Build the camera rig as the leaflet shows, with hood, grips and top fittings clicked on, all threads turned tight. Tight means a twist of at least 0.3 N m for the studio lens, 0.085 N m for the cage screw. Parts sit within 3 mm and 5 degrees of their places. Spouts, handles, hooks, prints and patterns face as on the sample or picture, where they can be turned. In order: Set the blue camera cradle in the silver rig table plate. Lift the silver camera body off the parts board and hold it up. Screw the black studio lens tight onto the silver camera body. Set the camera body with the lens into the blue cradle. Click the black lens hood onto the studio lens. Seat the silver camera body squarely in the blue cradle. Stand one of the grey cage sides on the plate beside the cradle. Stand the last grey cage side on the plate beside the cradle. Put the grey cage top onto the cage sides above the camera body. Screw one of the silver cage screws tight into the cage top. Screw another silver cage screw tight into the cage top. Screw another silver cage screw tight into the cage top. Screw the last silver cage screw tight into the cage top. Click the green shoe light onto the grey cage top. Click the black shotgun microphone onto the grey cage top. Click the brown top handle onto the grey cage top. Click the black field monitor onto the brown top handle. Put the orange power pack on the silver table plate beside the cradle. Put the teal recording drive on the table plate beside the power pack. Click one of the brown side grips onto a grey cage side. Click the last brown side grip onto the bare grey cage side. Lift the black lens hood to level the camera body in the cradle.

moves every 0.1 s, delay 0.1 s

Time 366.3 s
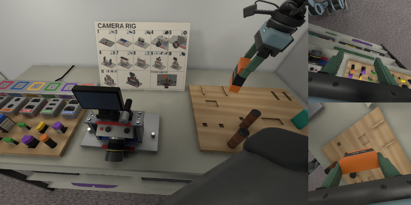C547 R572561347483598505535501594074e633539296 L414551254500600500400500497070e373516192 E473547

R445499502500468500500e466497538
R444499500500469500500e461498537
R442497498500469500500e456497536
R441497497500468500500e453497533
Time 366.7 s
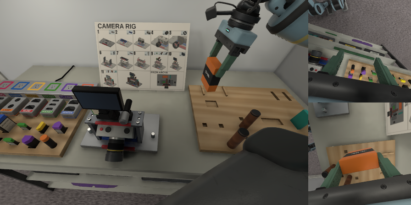C547 R548561348482598496488502599074e618538312 L414552254500600500400500497070e373516192 E473547

R440498496500469500500e449497530
R439498494499469501500e448491525
R439498493499469501500e448487520
R439497492500470501500e445485516
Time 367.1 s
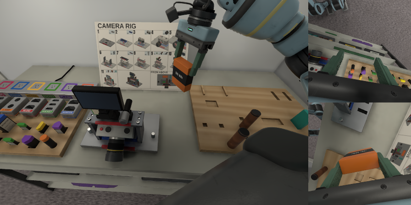C547 R523561346486598487444503583074e596536325 L414551254500600500400500497070e373516192 E473547

R439498489500471501500e443482511 Le500501501
R439497488500472501500e442483506
R441501488500473500500e440490502
R442506488500474500500e441490497
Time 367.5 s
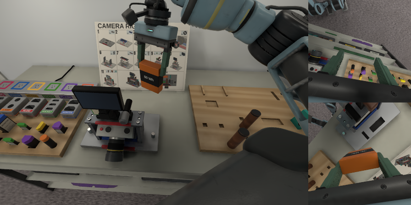C547 R496560342493598481414503551074e571528330 L414551254500600500400500497070e373516192 E473547

R446517489500476501500e444496495
R452529491500479501500e452508494
R466543493500484501500e467519496
R480548496500491500500
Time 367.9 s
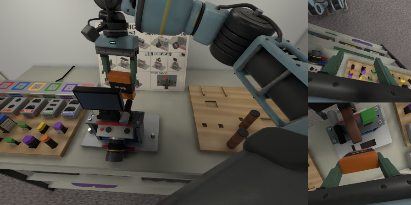C547 R473567337500598479401504516074e546528328 L414552254500600500400500497070e373517192 E473546

R491543499500496500500
R496537500
R499529500
R500520500
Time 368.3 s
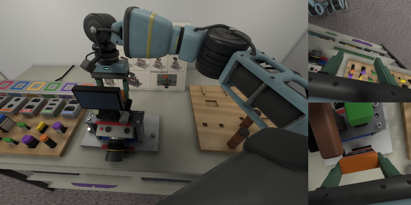C547 R467585336502598479400504507074e541537327 L414551254500600500400500497070e373516192 E473547

R500510500
hold
R500499500
hold
R501499500500500501500
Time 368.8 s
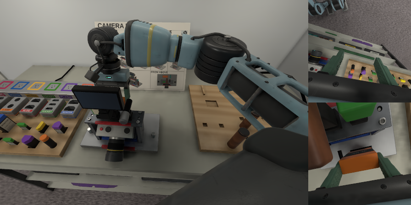C547 R467591335502598479400504507074e541540327 L414551254500600500400500497070e373516192 E473547

R501500499499499502500
R500502499499499502500
R500503499
R500504500499500501500
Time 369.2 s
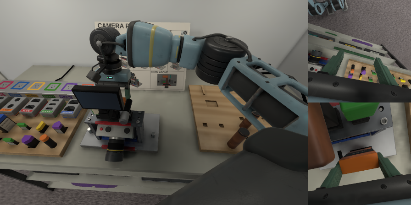C547 R467592335501598479400502506074e542541328 L414551254500600500400500497070e373516192 E473547

R500505500
R500505500500500500500
R500504500
R500504500
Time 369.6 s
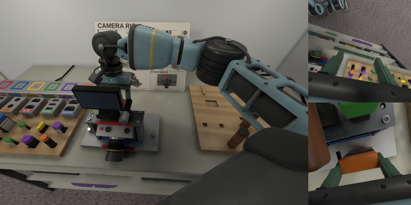C547 R467594335500598478400501506074e543542328 L414551254500600500400500497070e373516192 E473547

R501506500
R501507501
R501508501
R501509501
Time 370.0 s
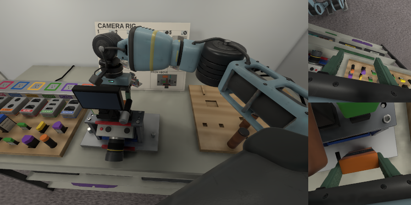C547 R467595335499598478400500506074e543543328 L414551254500600500400500497070e373516192 E473547

R501510500
R501512500
R501513501
R501514501
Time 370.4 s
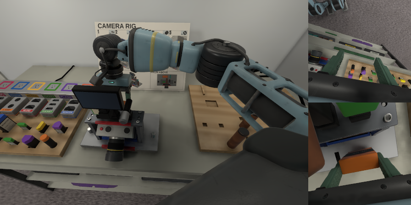C547 R467596335499598478400500506074e542544328 L414551254500600500400500497070e373516193 E473547

R502514501
R502516501
R502519501
R502521501
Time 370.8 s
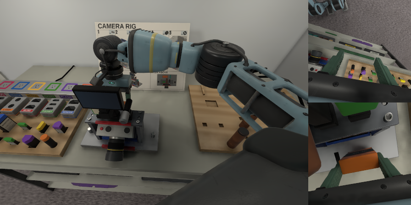C547 R467597336499598478400501506074e542544328 L414551254500600500400500497070e373517193 E473547

R502523501
R500500502
R501500501
hold
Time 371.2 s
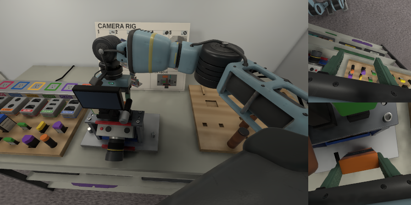C547 R467597335500597478400501506074e542544328 L415551254500600500400500497070e373516192 E473547

hold
hold
hold
R502502501
R502504501
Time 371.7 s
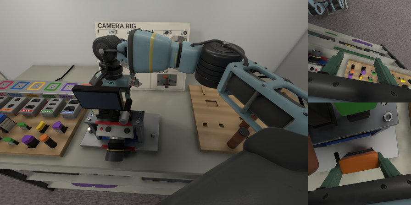C547 R467597335500598478400501506074e542544328 L414551254500600500400500497070e373516192 E473547

R502507501
R502509501
R502511501
R502513501
R502516501
R502518501
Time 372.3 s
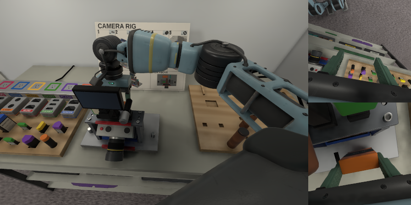C547 R467597336500598478400501506074e542544328 L414551254500600500400500497070e373516193 E473547

R502520501
R503522501
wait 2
R502512501
R501503500500500500525
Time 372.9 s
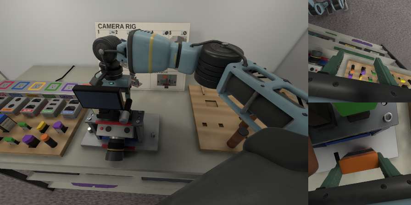C547 R467597336500598478400501506074e542544328 L414551254500600500400500497070e373517193 E473547

R501501500
hold
hold
hold
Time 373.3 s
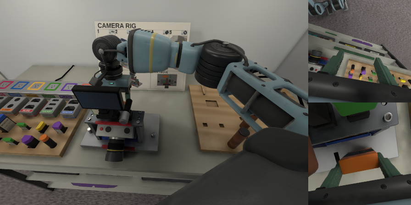C547 R467597335500598478400501506076e542544328 L414551254500600500400500497070e373516192 E473547

hold
R499498500
R500488500
R501474500
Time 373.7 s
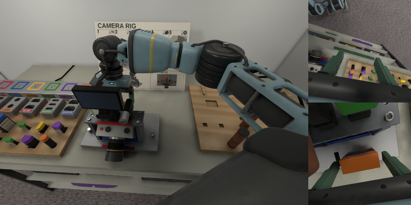C547 R467597335500598478400501506099e542544328 L414551254500600500400500497070e373516192 E473547

R508462500500503499500
R518457499500508498500
R538470498500518496500
R556487497499527494460e558491507
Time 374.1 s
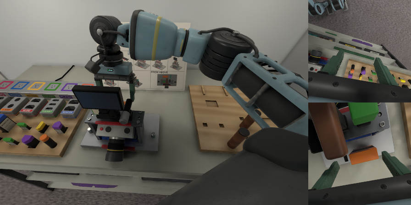C547 R471582335500598479401502512099e546537329 L415551254500600500400500497070e373516192 E473547

R565496497499532493460e565493504
R566498497499533492460
R566500496498533492460
R566498497498533492468
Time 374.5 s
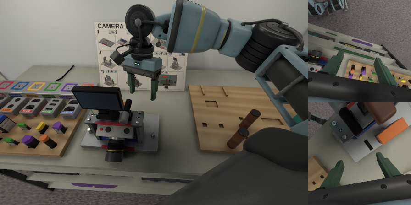C547 R496579334499598479416511552067e572534330 L414552254500600500400500497070e373517192 E473547

R566500497499532492500
R566501497499532492500
R566501497499533492500e559501474
R565501497499532493500e555502468
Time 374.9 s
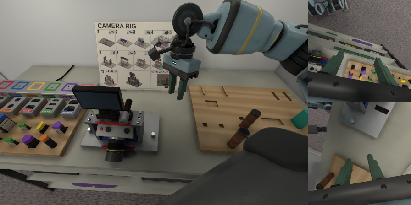C547 R520578333499598479446517582035e599535323 L414551254500600500400500497070e373516192 E473547

R565501497499532493500e551504465
R565502497498532492500
R565502497499532492500
R565502497499532492500
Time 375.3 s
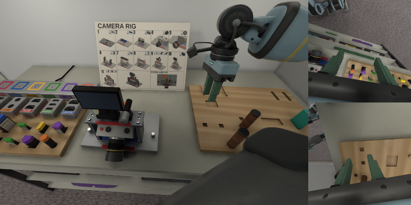C547 R552579331499598478499522598035e621536309 L414551254500600500400500497070e373517192 E473547

R566503497499532493500
R566503497499532493500
R565503497499532492500
R564504497499532492500e520510461
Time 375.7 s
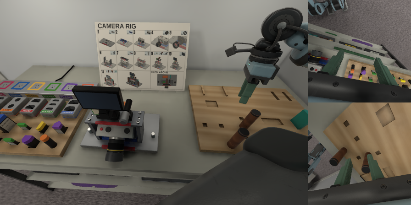C547 R580580330498598478547520586035e637541290 L414551254500600500400500497070e373517192 E473547

R565505497500532492500e516511463 Le500501501
R565505497500532493500e513504465 Le500500501
R564505498500532493500e510492467
R564506497499531492500e507481472
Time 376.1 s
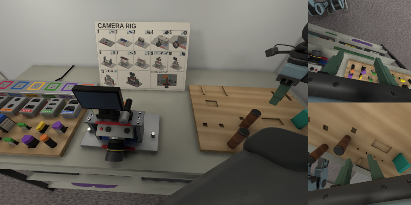C547 R608581329498598479583513554035e644544273 L414551254500600500400500497070e373517192 E473547

R561505498499530493500e505475475
R556505498500527494500e502474482
R546509500501522494500e501482488
R534516500500517495500e500492496
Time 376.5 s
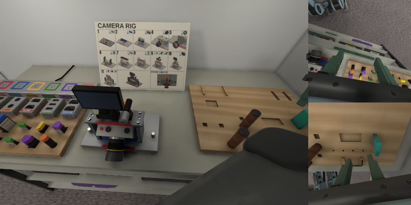C547 R634584327498598478599505512035e647534263 L414551254500600500400500497070e373517192 E473547

R519519501500510498500e500499499
R507519501
R501511501
R500504500500500499500
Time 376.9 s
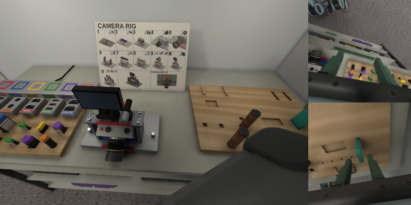C547 R644590327498598478600501495035e647533262 L414552254500600500400500497070e373517192 E473547

hold
hold
R500510497
R500520495
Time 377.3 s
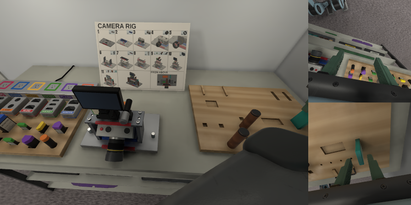C547 R644592327499598478600500495035e647533262 L414551254500600500400500497070e373517192 E473547

R500522497
R500517499
R499510500
hold
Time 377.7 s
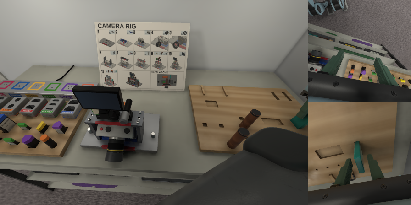C547 R644600326499598478600500495035e647533261 L414551254500600500400500497070e373517192 E473547

hold
R500500500500501500465
hold
hold
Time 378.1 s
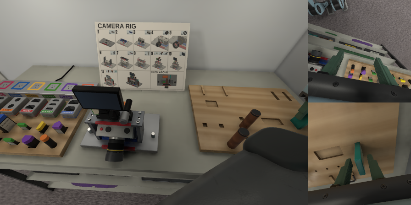C547 R644601326499598478600500494031e647533262 L414551254500600500400500497070e373517192 E473547

hold
hold
hold
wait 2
R500487500
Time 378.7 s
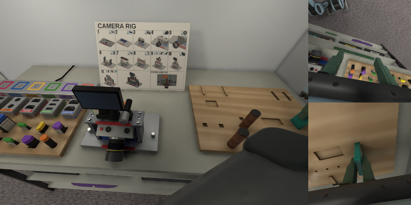C547 R644601326499598478600500494013e647533262 L414551254500600500400500497070e373517192 E473547

R500473500e500499498
R497459499e500498496
R491451498e500494498
R478450498e497479500
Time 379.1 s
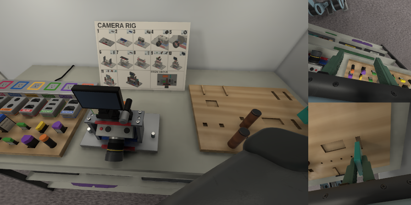C547 R643588326499598478600500494013e647532260 L415551254500600500400500497070e373517192 E473547

R463457498e494469502
R448471497499499500500e493471504
R439483496e492475508
R436492496e494487513
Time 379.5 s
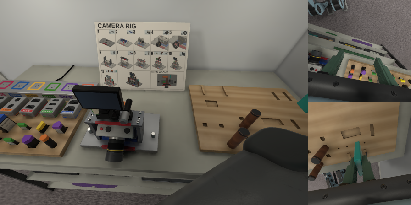C547 R629573325500598478600499494013e645522261 L414551254500600500400500497070e373517193 E473547

R437495497e497502519
R436496498e497513529
R437498499e495522537
R438500500e491534546
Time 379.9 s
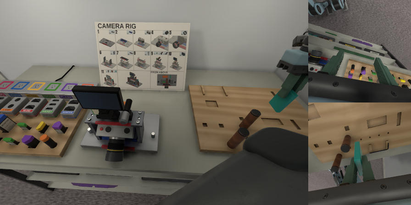C547 R599570323500598479600499495013e642521270 L414551254500600500400500497070e373517193 E473547

R441500500e485547553
R452500501
R464501501499501501500
R471501501e482523529
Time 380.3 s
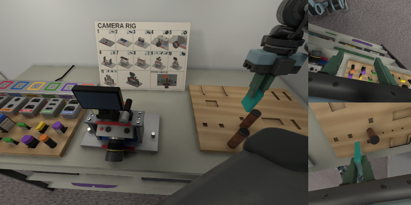C547 R576570323500598479600499495013e637538290 L415551254500600500400500497070e373517192 E473547

R472501501e482511525
R464501502e478508528
R450503503e465511538
R439504505500500501500e456509542
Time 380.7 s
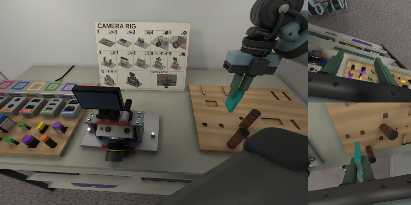C547 R561570324500598479600499494013e627545302 L414551254500600500400500497070e373517193 E473547

R436505506e454499538
R436506506499500501500e454488533
R437506506e455483528
R438508507e450484525
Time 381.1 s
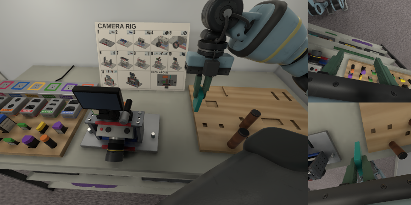C547 R534573326500598478600499495013e608545319 L414551254500600500400500497070e373517192 E473547

R438509509e449487521
R437510510e445494518
R438511510e443499514
R442515510 L500500500
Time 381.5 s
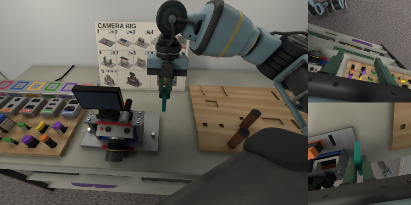C547 R507577330500598479600498495013e585540328 L415551254500600500400500497070e373516192 E473547

R448521509
R461528507
R476533505
R489532503
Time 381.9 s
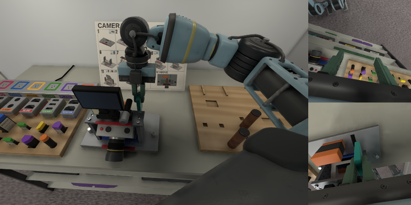C547 R488586333500598480600499495013e564542331 L415551254500600500400500497070e373517192 E473547

R497525501
R500516500
hold
R500502501
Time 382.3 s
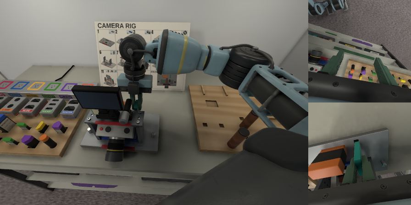C547 R486596333500598479600499495013e562548331 L415551254500600500400500497070e373517192 E473547

hold
hold
R499500499500500499500
R498501498
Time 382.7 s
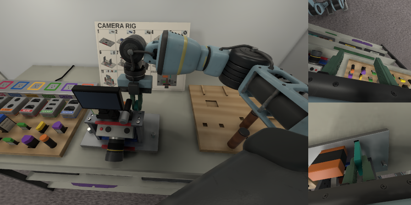C547 R486596334499598479600499495013e562548331 L414551254500600500400500497070e373517192 E473547

R497503499500501499500
R499505500500501499500
R500505500
R500505500
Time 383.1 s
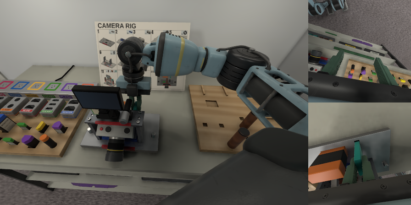C547 R485598333501598480600498494013e561549330 L414551254500600500400500497070e373517192 E473547

R500505500
R500505500
R500505500
R500506500
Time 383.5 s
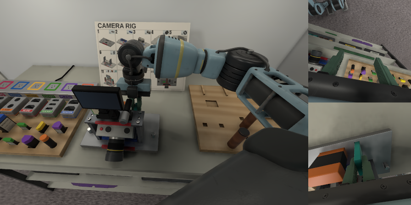C547 R485600333501598480600498494013e561550330 L414551254500600500400500497070e373517192 E473547

R501506500
R501507500
R501508500
R500508500
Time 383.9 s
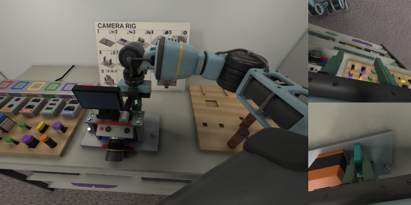C547 R485601333501598480600498494013e561551330 L414551254500600500400500497070e373517193 E473547

R501509500
R501511500
R501513500
R501515501
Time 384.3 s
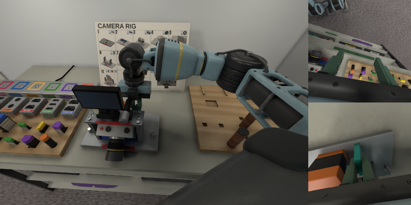C547 R485602334501598480600498494013e561551331 L414551254500600500400500497070e373517193 E473547

R501517501
R501520501
R501521501
R499501502500500500500
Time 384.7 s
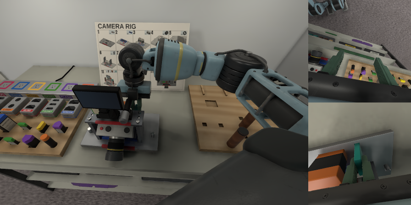C547 R485602334501598481600498494013e560551331 L414551254500600500400500497070e373517193 E473547

R500501501 L499501503
R500501501499500500500
hold
hold
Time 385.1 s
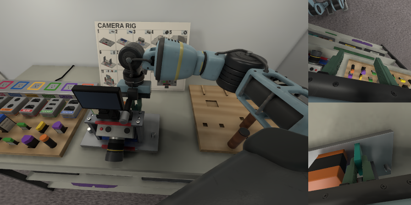C547 R485602333501598480600498494013e561551330 L414551254500600500400500497070e373517193 E473547

hold
R500500501
hold
hold
hold
R500500500
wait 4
R500500500500500500519
hold
hold
